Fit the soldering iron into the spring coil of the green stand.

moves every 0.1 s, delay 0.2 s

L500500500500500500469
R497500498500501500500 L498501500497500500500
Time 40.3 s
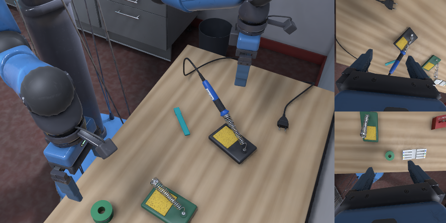C549 R463642328507600494466496406094e413611391 L554642405502600497472497404094e500610461

R491499494500503500500 L495502501493501501500
R485499490500504500500 L491504502488502502500
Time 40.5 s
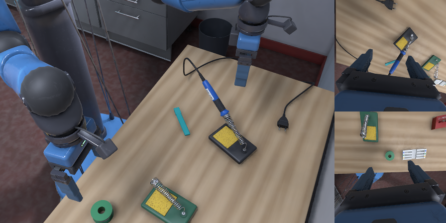C549 R463642328507600494466496406094e413611391 L554642405502600496472497404094e500610461

R480500487500505500500 L486507503482502503500
R477500485500507500500 L482511503477500503500
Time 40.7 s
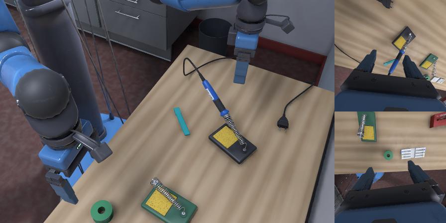C549 R461642326507600493464496407094e412612391 L553643405501599489471490405067e499611463

R474499483500508500500 L479513503474498505500
R474499484500507500500 L480512501475496506500
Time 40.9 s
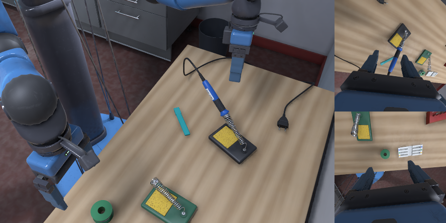C549 R456642323507600493460497409094e411612390 L549645406498597474471475408063e495614469

R476500486500506500500 L485511498478494506500
R481500489499505500500 L491509496483495506500
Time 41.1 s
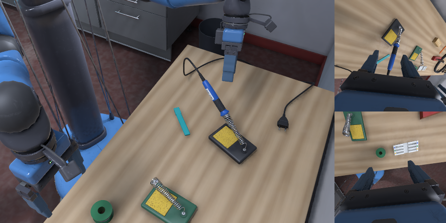C549 R450642319507600493454497411094e409611388 L545648407495589456474456414063e488618477

R486500492499504500500 L495506496489496505500
R491500495500503501500 L498503497494497503500
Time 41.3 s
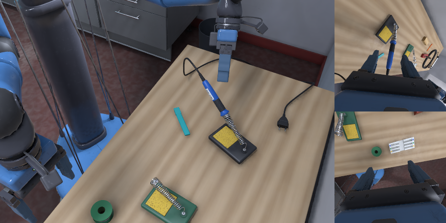C549 R445642317507600493450497413094e407611387 L542650406493581442481442421063e482619483

hold
hold
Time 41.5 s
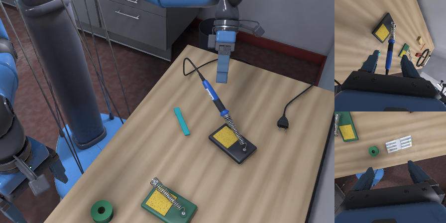C549 R442642315506599492448496415094e406612387 L541651405492577436485436425063e480620485

hold
L498505498
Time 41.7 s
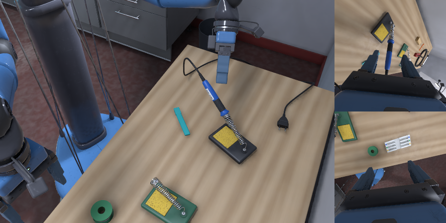C549 R442642315506600492447496415094e406611387 L541652405492576436485435425063e479620486

L496509494
L494513490
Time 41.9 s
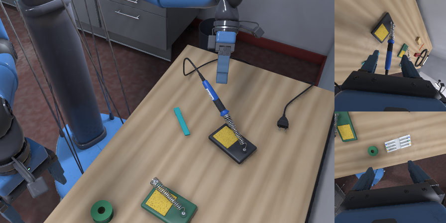C549 R442642315506600492447496415094e406611387 L541652405492576436485435425063e479620486

L493516487
L492517487
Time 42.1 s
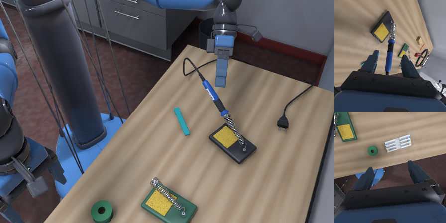C549 R442642315506600492447496415094e406611387 L540654403492576436485435425063e479620486

L493516488
L494512490
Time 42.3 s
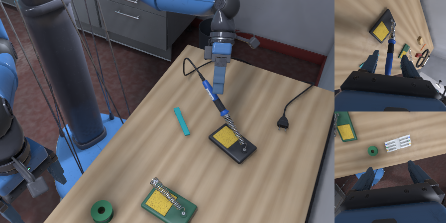C549 R442642315505600492447496415094e406611387 L538658400492576436485436425063e479620485

L496508493
L498504497
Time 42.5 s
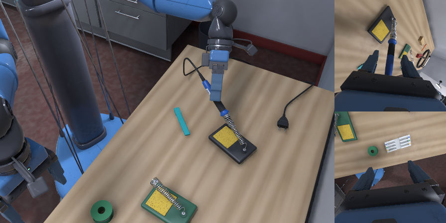C549 R442642315505600492447496415094e406611387 L537662397492576436485436425063e479620485

L499501499
hold
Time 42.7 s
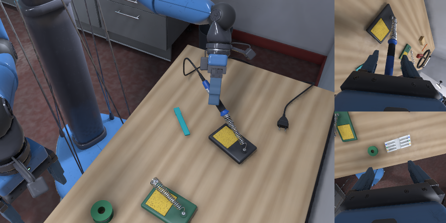C549 R442642315505600492447496415094e406611387 L536663396492576436485435425063e479620485

hold
L500500501500500500460
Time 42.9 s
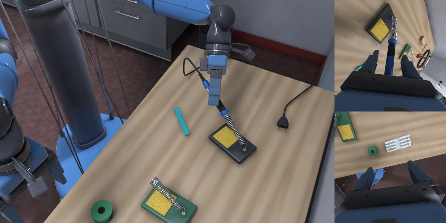C549 R442642315505600492447496415094e406611387 L536663396492576436485435425063e479620485

L500500501500500500460
L500499500500500500460
hold
L500500500500500500460
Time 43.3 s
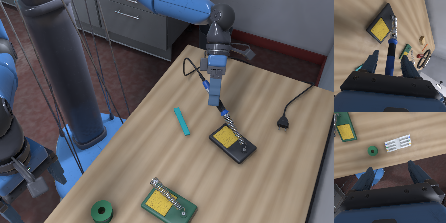C549 R442642315505600492447496415094e406611387 L536664396492576436485435425063e479620485

L500500500500500500460
L500500500500500500471
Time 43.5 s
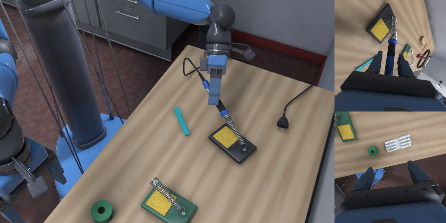C549 R442642315505600492447496415094e406611387 L536663396492576436485435425036e479620485

hold
L499498501
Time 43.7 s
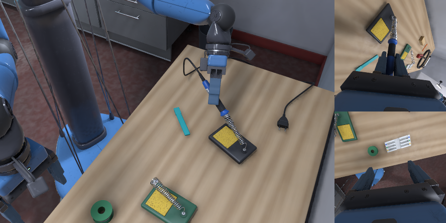C549 R442642315505600492447496415094e406611387 L536664396492576436485435425023e479620485

L495494506
L490489512
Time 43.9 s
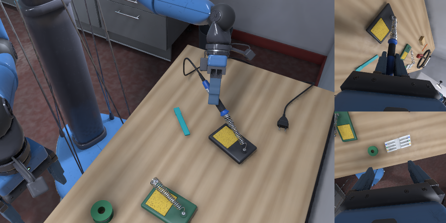C549 R442642315505600492447496415094e406611387 L536663396492576436485436425022e479620485

L485483517
L481479521
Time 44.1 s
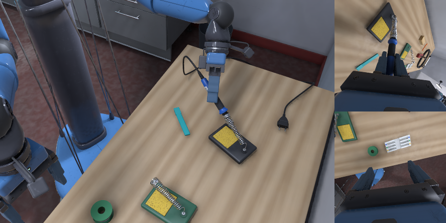C549 R442642315505600492447496415094e406611387 L534662398492576436485436425022e478620486

L480478522
L480478522
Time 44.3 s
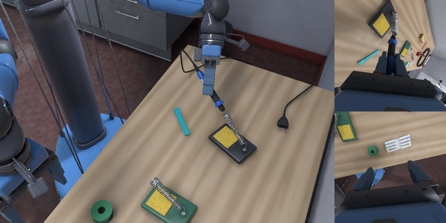C549 R442642315505600492447496415094e406611387 L531658402493576436485436425022e474620489

L479478518
L476478512
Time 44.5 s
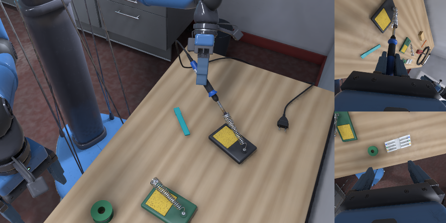C549 R442642315506600492447496415094e406611387 L526653407493576436485436425022e469620492

L471478499500499501500
L466479485500497501500
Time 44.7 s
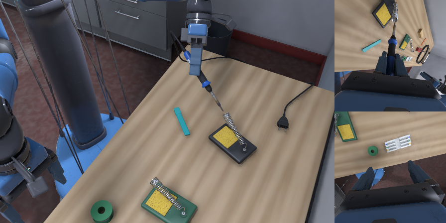C549 R442642315506600492447496415094e406611387 L521648411493576436485435425022e465620496

L462481474500496500500
L460485468500495500500
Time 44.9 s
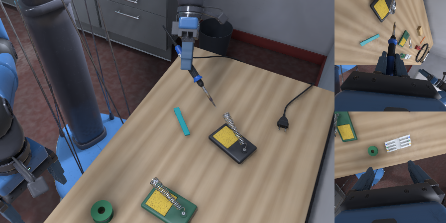C549 R442642315505600492447496415094e406611387 L515643410493577436487436425022e462620499

L461489465500495501500
L462492462500495501500
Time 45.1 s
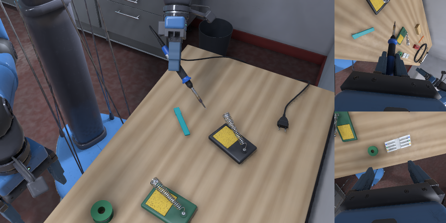C549 R442642315505600492447496415094e406611387 L506639403496577436489436424022e463619501

L463494460500495501500
L464497460500495501500
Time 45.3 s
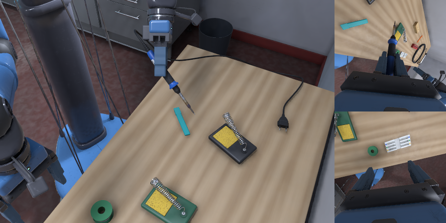C549 R442642315505600492447496415094e406611387 L497637395498577436493436423022e466620501

L465500460500495501500
L465502459500495501500
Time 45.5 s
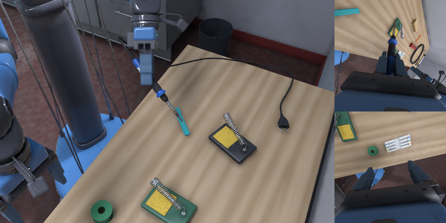C549 R442642315505600492447496415094e406611387 L489636386501577436496436423022e469620497

L466505458500495501500
L469509458500495501500
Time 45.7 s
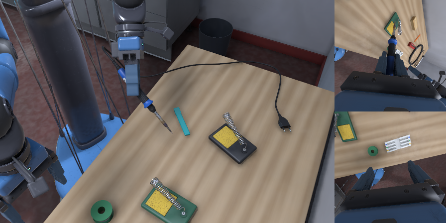C549 R442642315505600492447496415094e406611387 L481637378503577437500437423022e471620491

L475514461500496501500
L481517465500497501500
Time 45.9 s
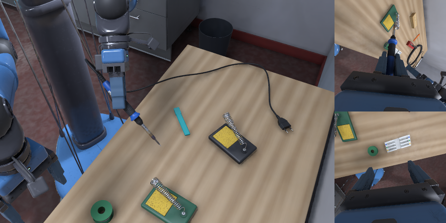C549 R442642315505600492447496415094e406611387 L474638368505577437503437423022e471620482

L491516475500498500500
L500514486500499500500
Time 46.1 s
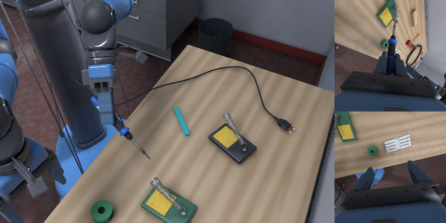C549 R442642315505600492447496415094e406611387 L468642360506578437506437423022e470619475

L503509495
hold
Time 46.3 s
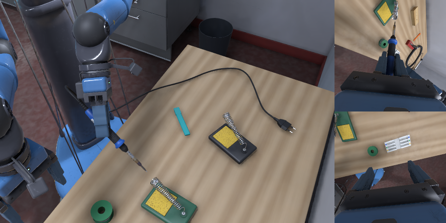C549 R442642315505600492447496415094e406611387 L467645355507578437507437423022e469618470

hold
hold
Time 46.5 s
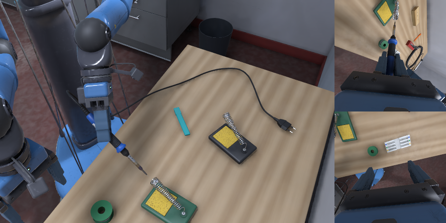C549 R442642315505600492447496415094e406611387 L468647354507578437507437423022e469618469

hold
hold
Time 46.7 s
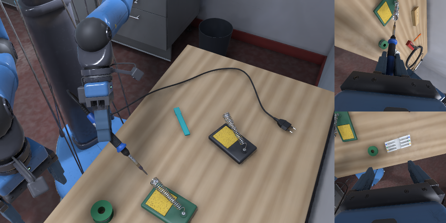C549 R442642315505600492447496415094e406611387 L468647354507577437507437423022e470618469

hold
hold
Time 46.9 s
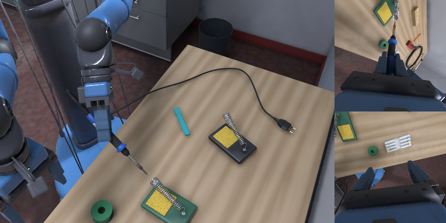C549 R442642315506600492447496415094e406611387 L468647354507578437507437423022e470618469

hold
L503502498
L507506496
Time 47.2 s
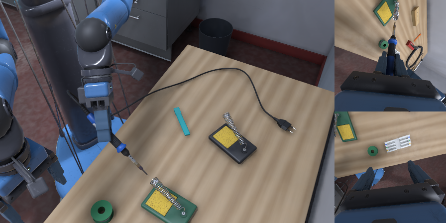C549 R442642315505600492447496415094e406611387 L468647354507578437507437423022e470618469

L509508495500499500500
L510508494
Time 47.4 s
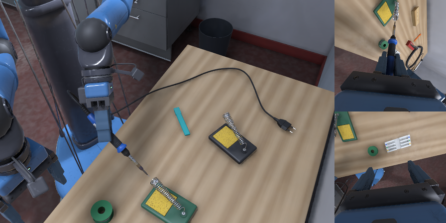C549 R442642315505600492447496415094e406611387 L468647354507578437507437423022e470618469

L512511492
L515514490
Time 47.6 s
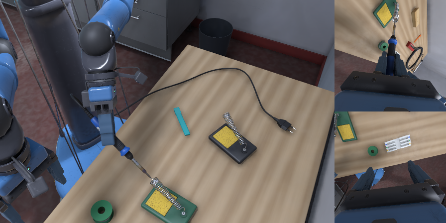C549 R442642315506600492447496415094e406611387 L470649353507578437507437423022e470617468

L517515489
L518515488
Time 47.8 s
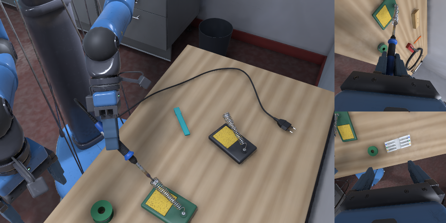C549 R442642315506600492447496415094e406611387 L473652351507578437508437423022e471617467

L517515490
L514513491499500499500
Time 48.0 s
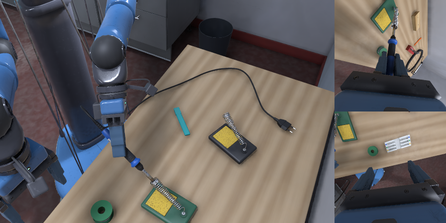C549 R442642315506600492447496415094e406611387 L476655348507578437508437423022e471616464

L510510493
L508507495
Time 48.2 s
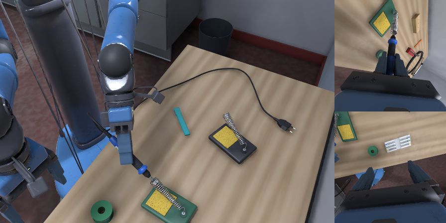C549 R442642315505600492447496415094e406611387 L480659345507578437508437423022e472616462

L506505497
L505503498
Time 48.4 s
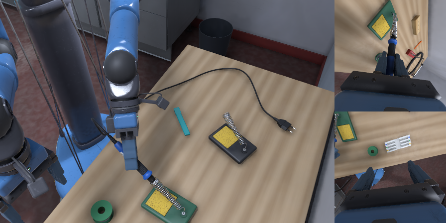C549 R442642315505600492447496415094e406611387 L483661344508577437507436423022e473615461

L503502499
hold
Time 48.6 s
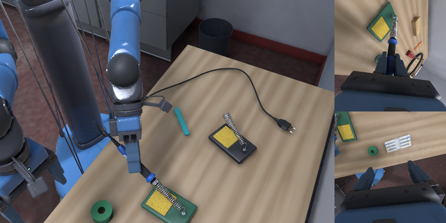C549 R442642315505600492447496415094e406611387 L484662343508577437507436423022e474615460

hold
L499499500
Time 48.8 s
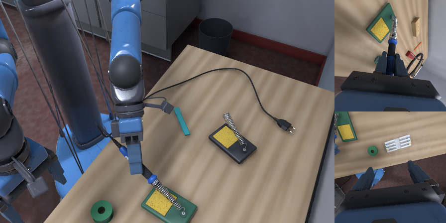C549 R442642315505600492447496415094e406611387 L485663342508577437507436423022e474615459

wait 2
L500500500500500500540
L500500500500500500540
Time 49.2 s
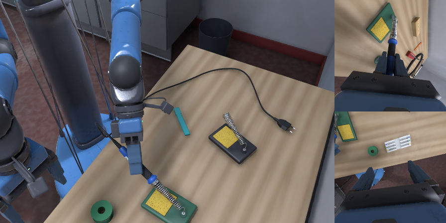C549 R442642315506600492447496415094e406611387 L485663342508577437507436423022e474615459

L500499501500500500540
L500499501500500500538
hold
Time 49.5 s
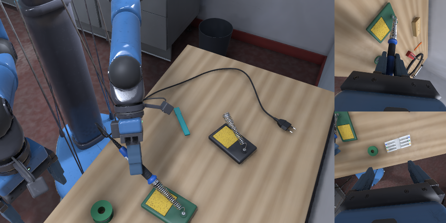C549 R442642315505600492447496415094e406611387 L485663342508577437507436423026e474614459

hold
hold
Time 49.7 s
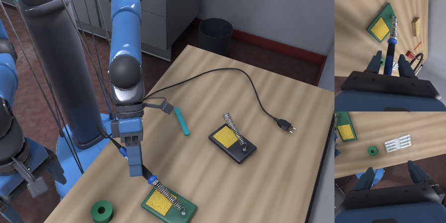C549 R442642315505600492447496415094e406611387 L485663342508577437507436423055e474615459

hold
L500496503
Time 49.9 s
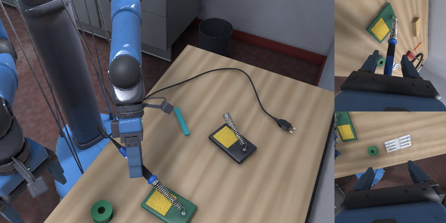C549 R442642315506600492447496415094e406611387 L485663342508577437507436423064e474615459

L502490508
L503484514
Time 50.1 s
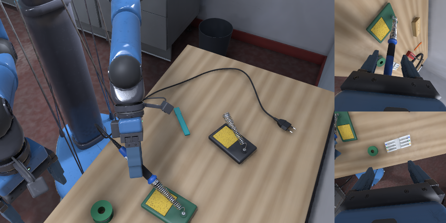C549 R442642315505600492447496415094e406611387 L485663343508577437507436423064e474615459

L503476518
L503470522
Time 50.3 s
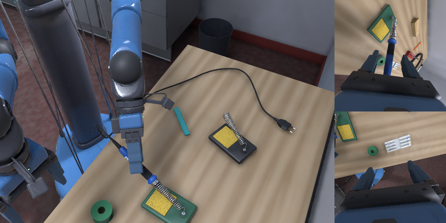C549 R442642315506600492447496415094e406611387 L485660345508577437507436423064e474615461

L502466523
L500466522
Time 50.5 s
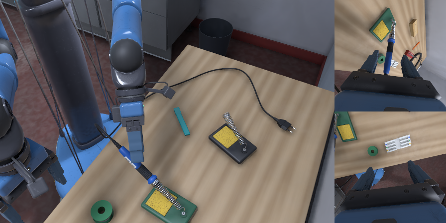C549 R442642315506600492447496415094e406611387 L486654349508577437507436423064e474616465

L498468519
L497473515
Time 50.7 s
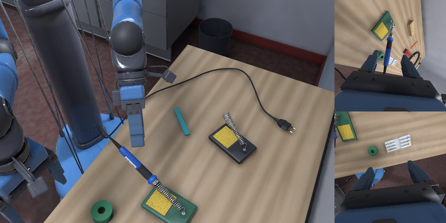C549 R442642315506600492447496415094e406611387 L486647355508577437507436423064e474617469

L497480511
L498487506
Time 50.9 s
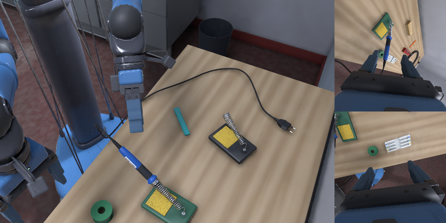C549 R442642315506600492447496415094e406611387 L486640359508577437507436423064e473618471

hold
L500499500
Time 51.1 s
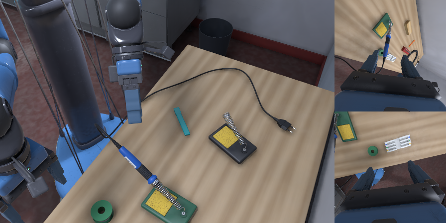C549 R442642315506600492447496415094e406611387 L485636361508577437507436423064e473618472

hold
hold
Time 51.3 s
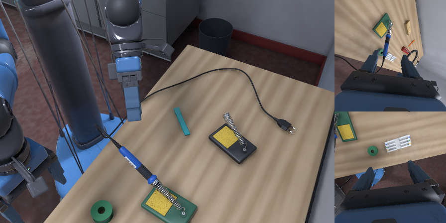C549 R442642315506600492447496415094e406611387 L485635361508577437507436423064e473618472

hold
hold
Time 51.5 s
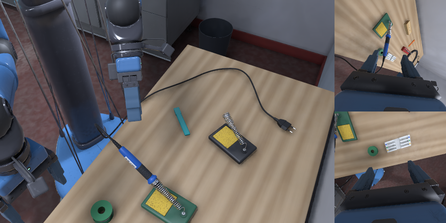C549 R442642315505600492447496415094e406611387 L485635361508577437507436423064e473618472

hold
hold
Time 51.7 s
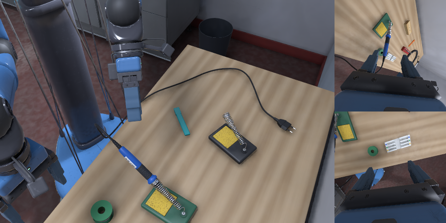C549 R442642315505600492447496415094e406611387 L485635361508577437507436423064e473618472

hold
hold
